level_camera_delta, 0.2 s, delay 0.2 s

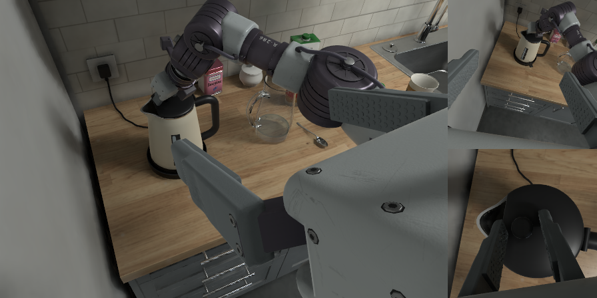R -134 516 630, -40 82 41, 70 -2 72, 39. L 36 137 137, -40 51 77, 89 0 46, 104. Camera 747, 2 75 66, 100 -3 0

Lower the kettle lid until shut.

R516469482500500500503 L500500500500500500500
